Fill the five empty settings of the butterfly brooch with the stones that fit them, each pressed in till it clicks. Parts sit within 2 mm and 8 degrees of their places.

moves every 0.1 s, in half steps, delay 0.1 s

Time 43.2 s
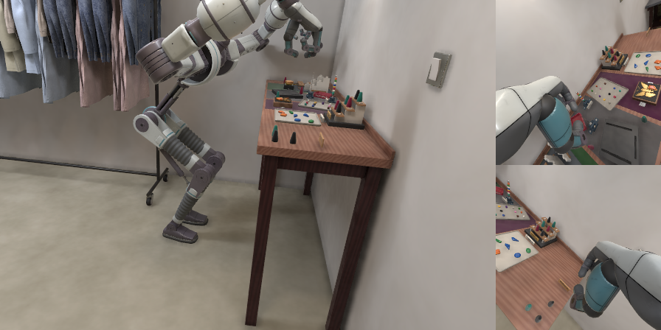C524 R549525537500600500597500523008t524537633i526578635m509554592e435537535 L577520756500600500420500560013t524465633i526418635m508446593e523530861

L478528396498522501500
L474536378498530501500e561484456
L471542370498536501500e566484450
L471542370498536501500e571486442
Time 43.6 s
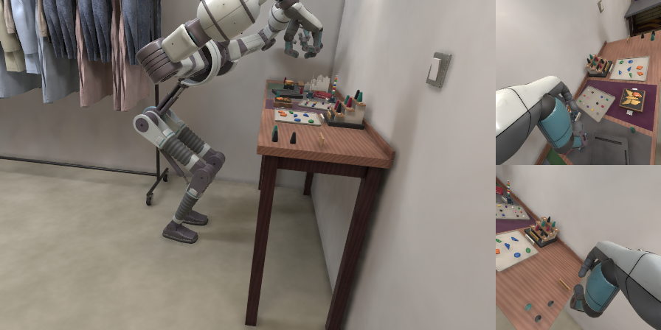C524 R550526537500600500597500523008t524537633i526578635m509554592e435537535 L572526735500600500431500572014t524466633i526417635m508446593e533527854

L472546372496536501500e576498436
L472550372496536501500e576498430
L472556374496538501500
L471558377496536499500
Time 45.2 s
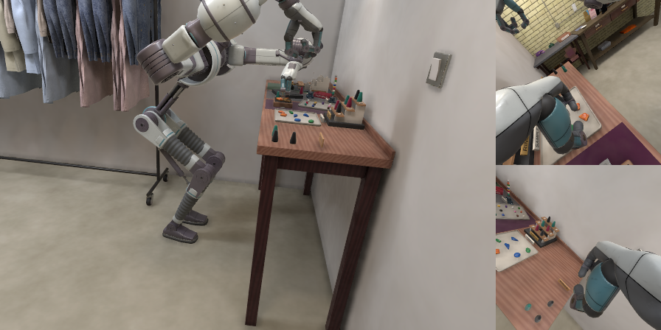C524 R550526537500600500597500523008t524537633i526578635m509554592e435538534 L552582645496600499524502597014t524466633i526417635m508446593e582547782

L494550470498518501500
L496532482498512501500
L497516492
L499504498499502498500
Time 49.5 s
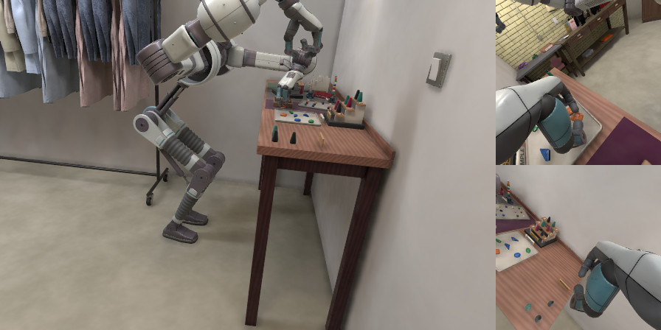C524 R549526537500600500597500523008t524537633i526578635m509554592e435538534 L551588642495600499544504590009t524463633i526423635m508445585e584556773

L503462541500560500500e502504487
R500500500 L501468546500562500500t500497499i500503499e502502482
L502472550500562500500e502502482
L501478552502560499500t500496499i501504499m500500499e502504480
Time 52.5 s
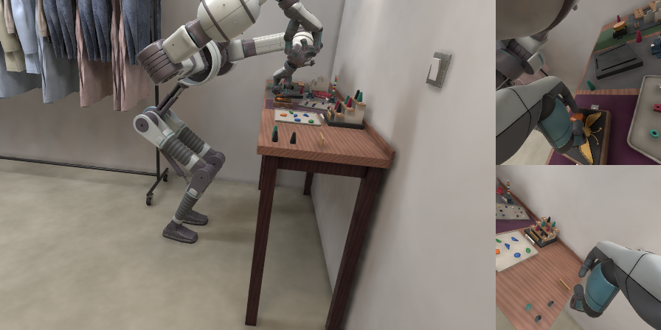C524 R549526537500600500597500523008t524537633i526578635m509554592e435538534 L552587690499600503556503417009t524463633i526424636m508445584e580516770

L499510503496500499500e493480504
L500508500e496488501
Le498494501
L500502500
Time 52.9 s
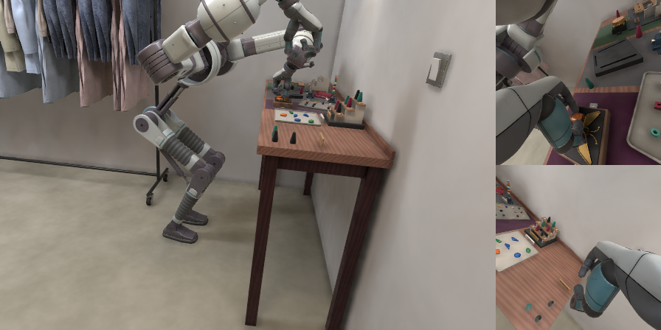C524 R549526537500600500597500523008t524537633i526578635m509554592e436538534 L552589691499600501556501417009t524463633i526424636m508445584e579513770

Lt500498499i500502499m500500501
Lt500499500i500501500m500500501
Lt500501500i500499500m500500499
Lm500500499
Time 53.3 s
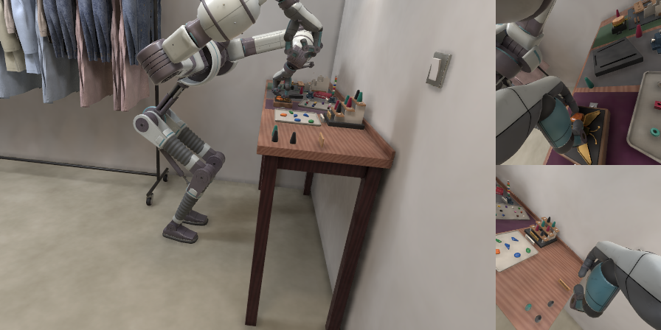C524 R549526537500600500597500523008t524537633i526578635m509554592e435538534 L552589691499600500556501417009t524463633i526424636m508445585e579513770

Lt500502500i500498500
hold
Lt500503500i499497500m500500501
Lt500501500i499497500m500500504
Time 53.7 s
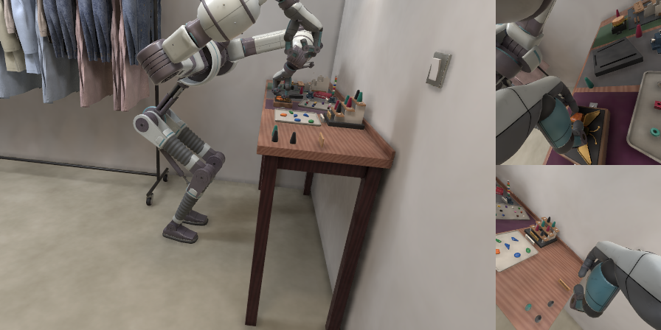C524 R549526537500600500597500523008t524537633i526578635m509554592e435538534 L552589691499600501556501417011t524465633i526422636m508445584e579513770

Lt500499500m500500506
Lm500500506
Lm500500505
hold
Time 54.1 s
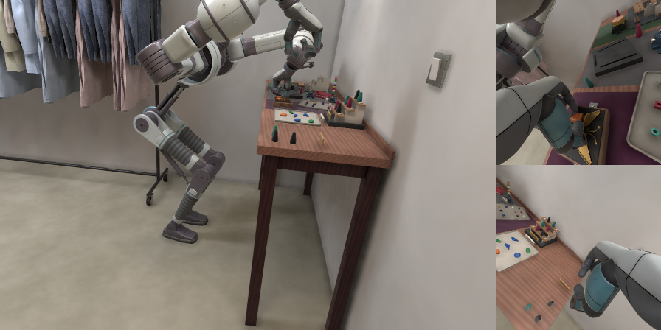C524 R549526537500600500597500523008t524537633i526578635m509554592e435538534 L552589691499600501556501417012t524465633i526419636m508446590e579513770

Li500500499
hold
L500496500
L500490500
L496484506505498503500
L487484519511498502500
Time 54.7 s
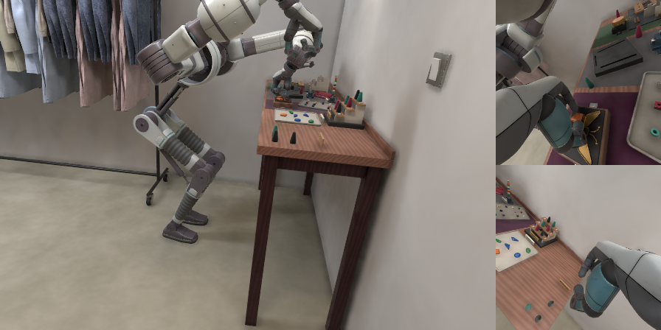C524 R549526537500600500597500523008t524537633i526578635m509554592e435538534 L552589691499600501556501417012t524465633i526419635m508446593e579513770

L483490525514498504500
L487498523513498502500
L492506513509498503500
L497514505e502504493
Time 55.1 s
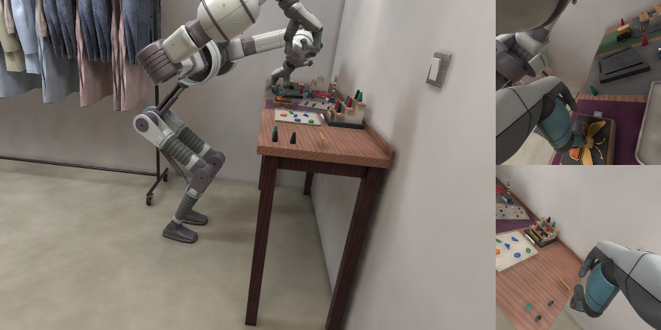C524 R549526537500600500597500523008t524537633i526578635m509554592e435538534 L549586695498600508558508419012t524465633i526419635m508446593e578512770

L500522500e503506495
L501528497
L502532499
L501534502
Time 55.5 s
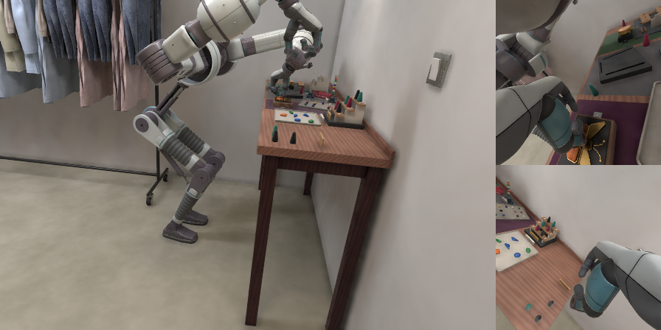C524 R549526537500600500597500523008t524537633i526578635m509554592e435538534 L549588695497599510558510419010t524463630i526419635m508446593e579512769

L499534503t500503505
Lt500505507
Lt500506508
Lt500507509
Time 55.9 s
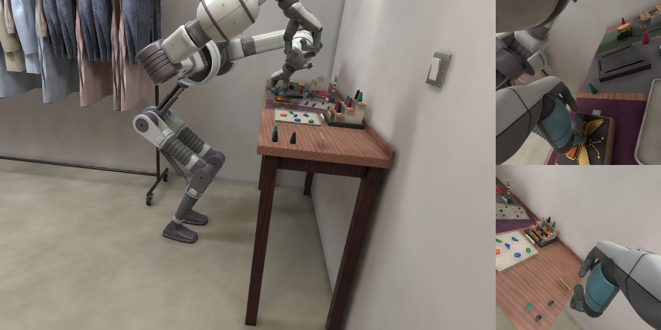C524 R549526537500600500597500523008t524537633i526578635m509554592e435538534 L550589694498600509558508419008t524461627i526419635m508446593e579513770

Lt500508510
L499528504t500506508i500501500
L499514504t500501506i501504500
L499500504t500500505e500498494
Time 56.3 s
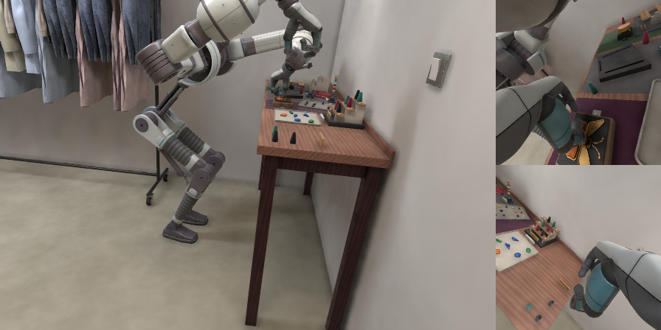C524 R549526537500600500597500523008t524537633i526578635m509554592e435538534 L550589695498600508558508419008t524461628i526419635m508446593e579513770

L499490498t500499504i500503500e499492490
L502482489t501499501i500503499m500500499e497484484
L508468468503490501500t501493498i501508497m500500496
L512456447500478500500t501490496i502510496
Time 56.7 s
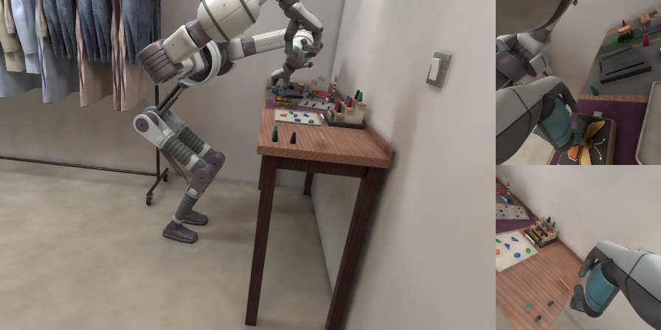C524 R550526537500600500597500523008t524537633i526578635m509554592e436538534 L550587694497599510558510419006t524460633i526423635m508446592e578511769

L519456420499458498500t500501501i500498501m500500502e495476460
L524464401497442499500i499494503m500500503e495480455
L528478389497432497500e498490450
L529492387497428497500m500500501e499498454
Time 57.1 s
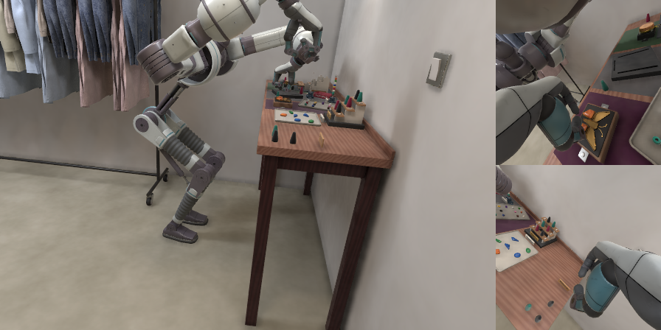C524 R549525537500600500597500523008t524537633i526578635m509554592e436538534 L553579680495599509577509436001t525457632i527426634m508446592e578507761

L529506385497428497500e509526457
L527518387497428497500e521566468
L526534394497430497500e529600480
L523548406497430497500e525602492
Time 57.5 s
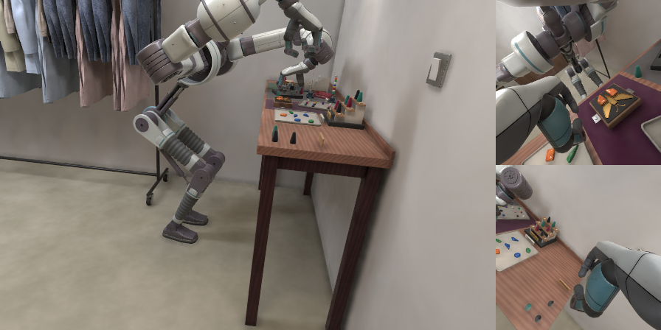C524 R549525537500600500597500523008t524537633i526578635m509554592e435538534 L559578657494600506598507480005t524460633i527424635m508446593e579512751

L519552426497436497500e520588502
L512552449497446497500e513564514
L507538470497462497500e507536521
L504528486497474497500
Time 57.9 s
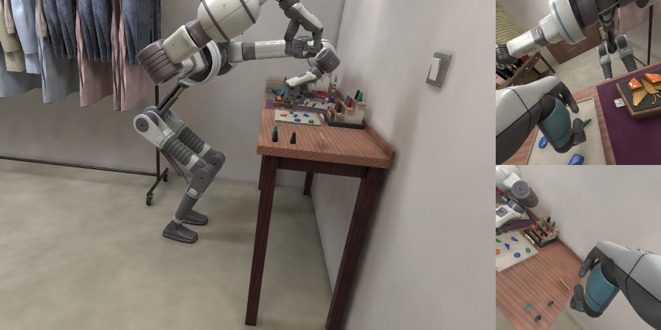C524 R550526537500600500597500523008t524537633i526578635m509554592e435538534 L562588641494600504597505523005t524460633i527423635m508446593e583528749

L503514495
hold
hold
hold
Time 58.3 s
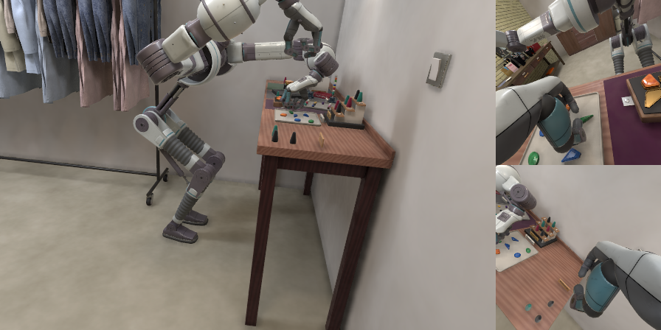C524 R549526537500600500597500523008t524537633i526578635m509554592e435538534 L563592639495600503594504534005t524460633i527423635m508446593e583531752

hold
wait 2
L500508500500498500500
L499518498
L500522500
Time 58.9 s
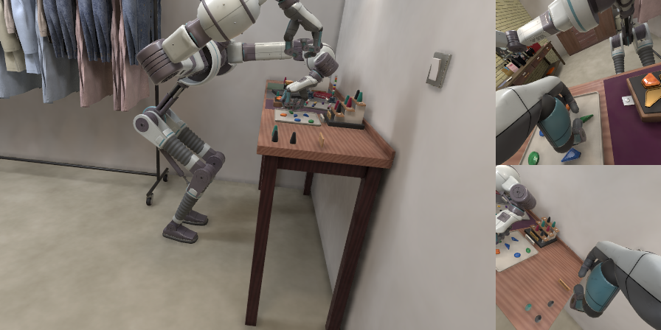C524 R549526537500600500597500523008t524537633i526578635m509554592e435538534 L563593639495600502594504534005t524460633i527423635m508446593e584532752

L502520499
L502514499
L500510500
hold
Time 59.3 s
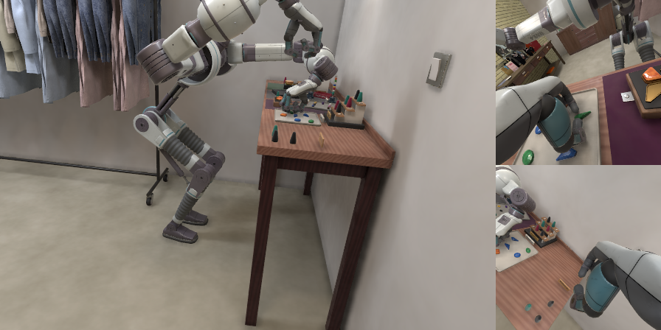C524 R549526537500600500597500523008t524537633i526578635m509554592e435538534 L563596639495600502594504534005t524460633i527423635m508446593e584534752

hold
Lt500497500i500502500
Lt500494500i501505500
hold
Li501505500
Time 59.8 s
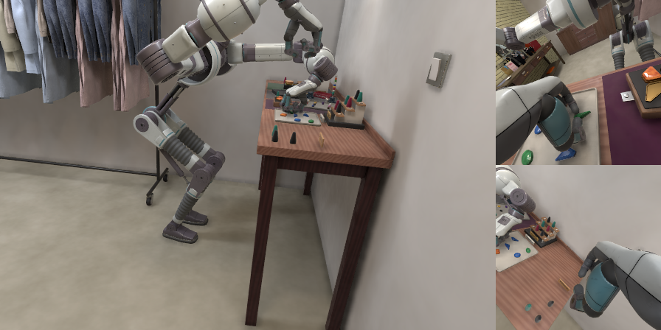C524 R549526537500600500597500523008t524537633i526578635m509554592e435538534 L563597639495600502594504534000t524456633i527426636m508446593e584534752

Lt500502500i500501500
Lt500500499i500502499m500500499
Lt500498498i500503498m500501496
L500500500
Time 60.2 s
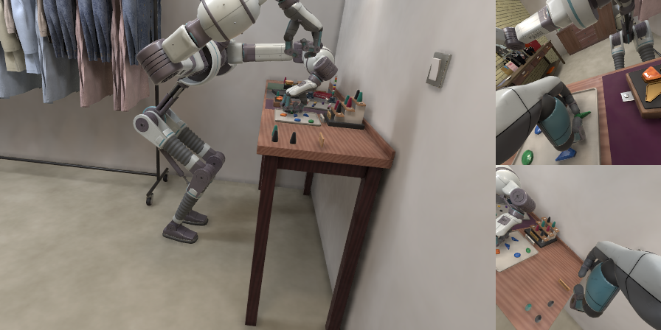C524 R549526537500600500597500523008t524537633i526578635m509554592e435538534 L563596639495600502594504534000t524457633i527428635m508446592e584534752

L500496500t500497499i500503499m500500496
L500492500m500500496
L500486500m500500496e498484501
L500484500t501496499m500500496
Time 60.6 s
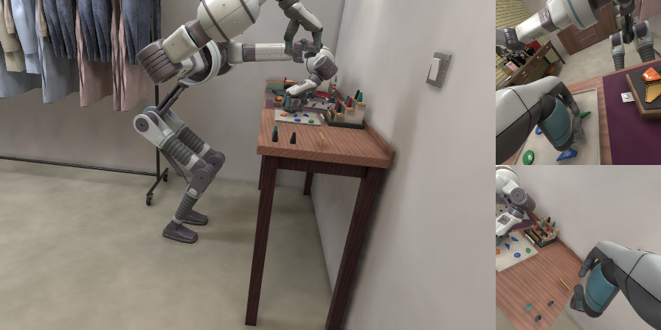C524 R549526537500600500597500523008t524537633i526578635m509554592e435538534 L563595639495600502594504534000t524456633i527429636m509446586e584533752

L500484500
Li501504498m500500497
hold
L500500500m500499498
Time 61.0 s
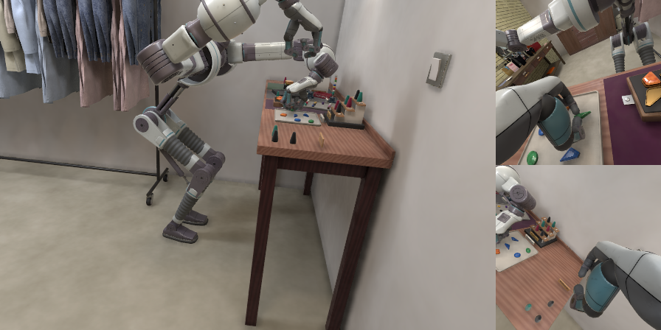C524 R549526537500600500597500523008t524537633i526578635m509554592e436538534 L563593639495600502594504534000t524456633i527429636m509446583e584531752

hold
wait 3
L501492502
L500482506
L499468515500492500500
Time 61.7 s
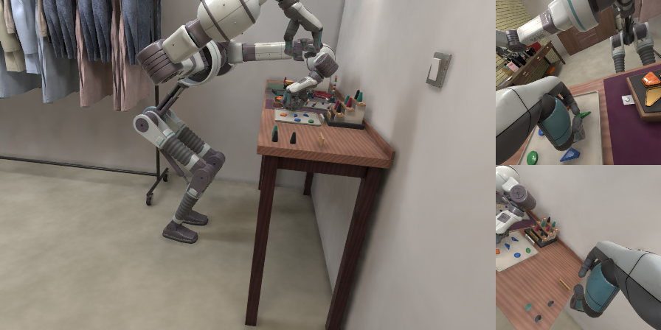C524 R549526537500600500597500523008t524537633i526578635m509554592e436538534 L563593639495600502594504534000t524456633i527429636m509445581e584531752

L496458527502482499500e495468548
L496450544502466499500e491452579
L495446559502454499500e484444603
L495456571502446499500e476446624
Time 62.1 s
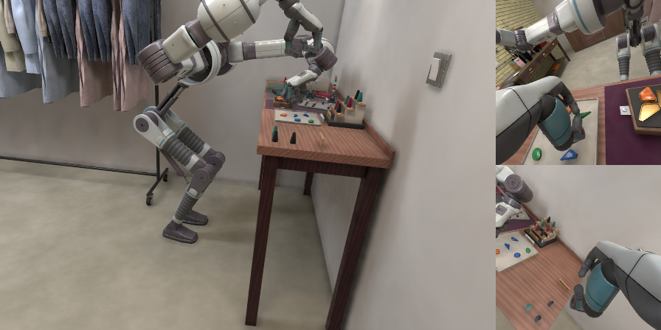C524 R550526537500600500597500523008t524537633i526578635m509554592e435538534 L563585644495600503589503545000t524456633i527429636m509445581e583525760

L495464578502444499500
L494480582502444499500
L493486585502444499500e454458625
L491500585503444501500e446456622
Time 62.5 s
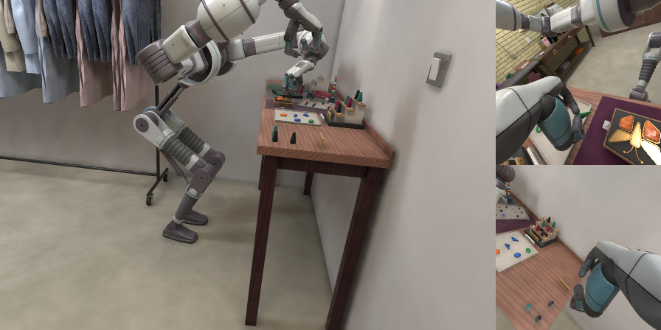C524 R549526537500600500597500523008t524537633i526578635m509554592e435538534 L561578659496600502566501575000t524456633i527429636m509445581e577515785

L493508585503444501500e447478617
L495522580503446501500e452502607
L496532571502446499500e456516595
L497536554502452499500e464514573
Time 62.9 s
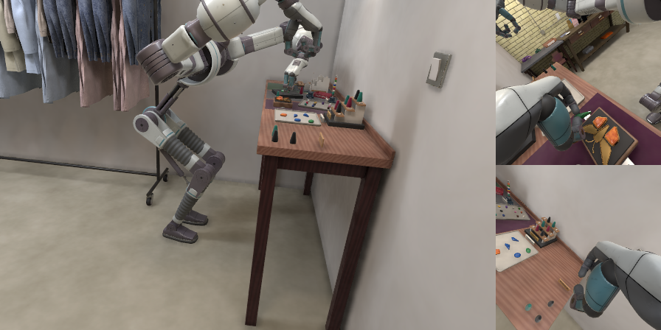C524 R549526537500600500597500523008t524537633i526578635m509554592e435538534 L559579676494600502532500595000t524456633i527429636m509445581e567511809

L496534537503458501500e476520553
L497528522503470501500e487520532
L499518511502480499500e496520518
L499508504e499510509
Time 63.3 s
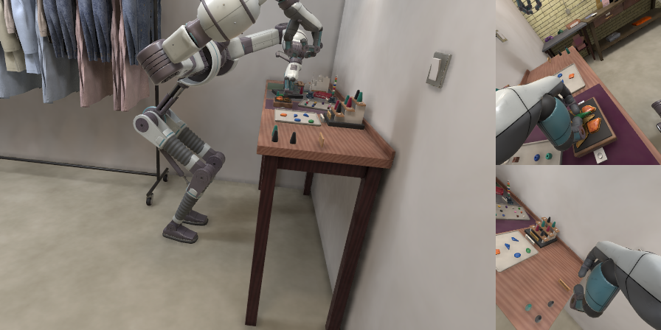C524 R549526537500600500597500523008t524537633i526578635m509554592e436538534 L559586684493600502503499600000t524456633i527429636m509445581e561514821

L501504502500498500500
L500500500
hold
hold
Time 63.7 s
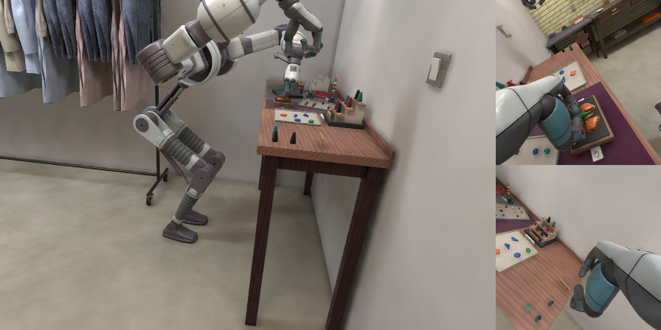C524 R549526537500600500597500523008t524537633i526578635m509554592e435538534 L559587685493600502500498600000t524456633i527429636m509445581e561516822

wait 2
L500506500499500503500
L502510499499500504500
L502514499500500506500
L502510499
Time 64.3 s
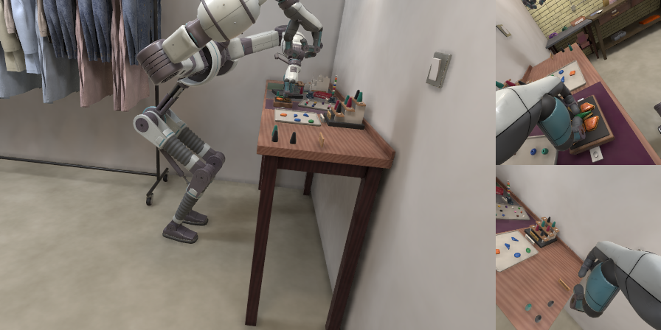C524 R549526537500600500597500523008t524537633i526578635m509554592e435538534 L559588685491600501500499600000t524456633i527429636m509445581e561517822

L502508499
L500504500
hold
Lt500497499i500503499
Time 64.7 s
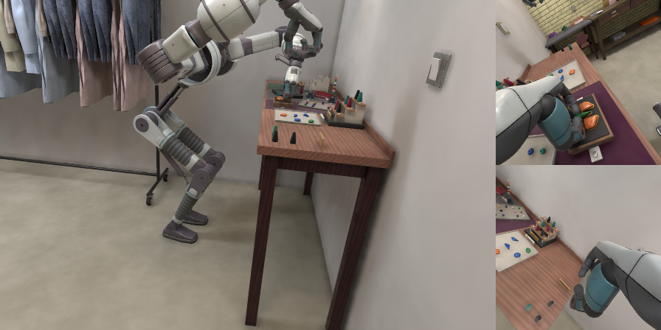C524 R549526537500600500597500523008t524537633i526578635m509554592e435538534 L559590685490599501500499600000t524456633i527429636m509445581e562518821

Lt500499500i500501500
Lt500501500i500499500
hold
Lt500502500i500498500
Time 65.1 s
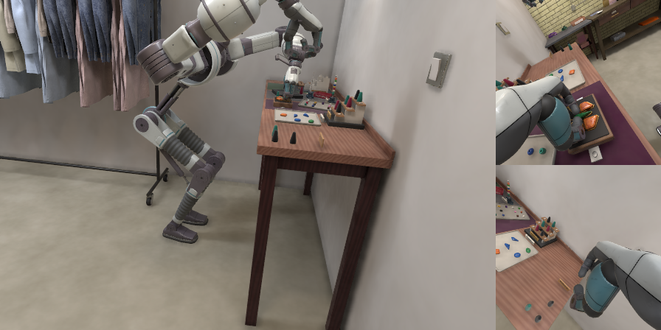C524 R549526537500600500597500523008t524537633i526578635m509554592e435538534 L559590685490599501500499600000t524456633i527428636m509445581e562518821

Li500498500
Lt500502500i500497500m500500503
Lm500501506
Lm500500507
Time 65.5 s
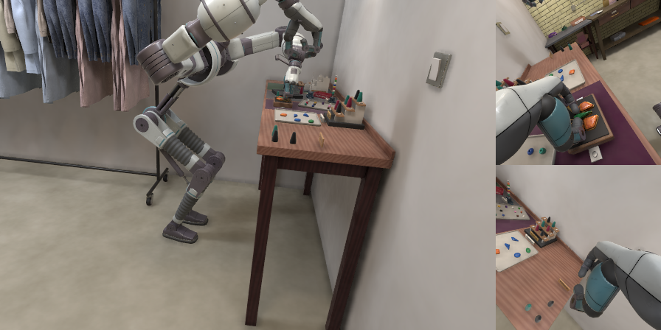C524 R549526537500600500597500523008t524537633i526578635m509554592e435538534 L559590685490599501500499600002t524458633i527426636m509445583e562518821

Li499499500m500500506
hold
hold
L500494500
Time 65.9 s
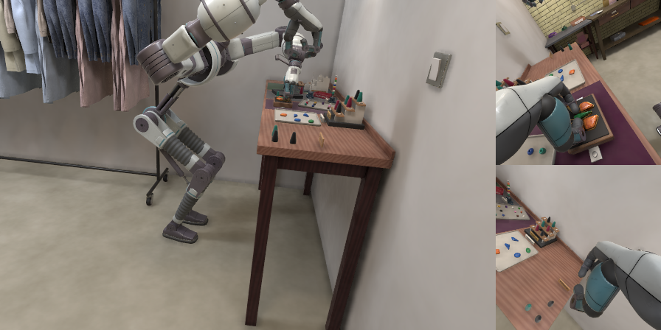C524 R549526537500600500597500523008t524537633i526578635m509554592e435538534 L559590685490599501500499600004t524459633i526424636m509446590e562518821

L499486498497500499500
L492484488490500495500m500500501
L485486480485500492500m500500502e494494506
L483494480485500492500m500500502
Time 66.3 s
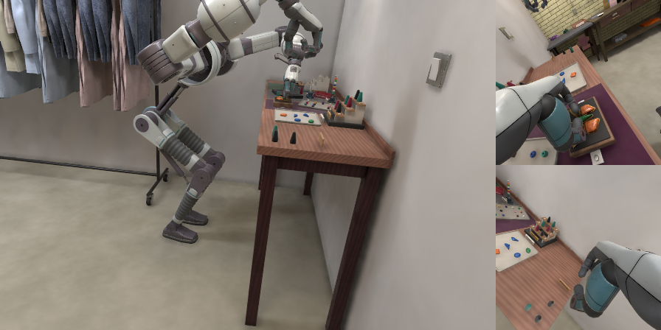C524 R549526537500600500597500523008t524537633i526578635m509554592e435538534 L558587683492600497500503600004t524459633i526424636m509446590e561518822

L487500485489500493500m500500502
L494510494
L497516499
L501524502
